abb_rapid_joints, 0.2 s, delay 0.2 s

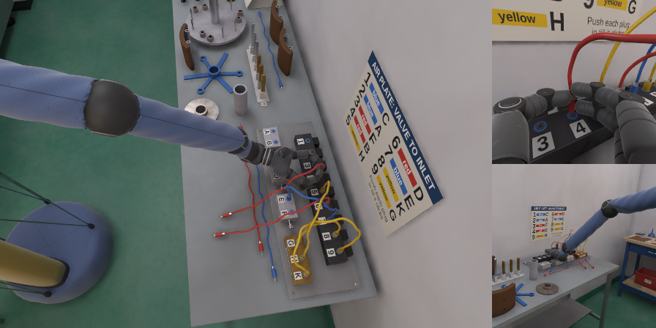R joints 13 77 -74 49 -14 -60 -102, 248 -1309 81, -15 -98 -11, -99 16 -5, 1, tips 0 -15 159, 15 4 160, -15 12 161. Torso joints 900. Base. Camera -252 -1130 1041, 46 7 -88, 13 -99 -1
MoveAbsJ [12.5,76.8,-73.9,49.3,-14.3,-60.2,-102.0], vmax, fine, tool0;
g_MoveTo 1.0;
Set_thumb [0.0,-15.2,159.5];
Set_index [15.2,4.5,160.2];
Set_middle [-15.2,12.1,160.8];
Set_torso [899.7];
Set_base [0.0,0.0,0.0];

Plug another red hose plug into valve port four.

MoveAbsJ [12.3,78.1,-73.4,51.5,-15.2,-61.1,-101.3], vmax, fine, tool0;
g_MoveTo 0.0;
Set_thumb [0.0,-8.7,156.0];
Set_index [15.2,0.0,157.7];
Set_middle [-15.2,6.6,158.3];
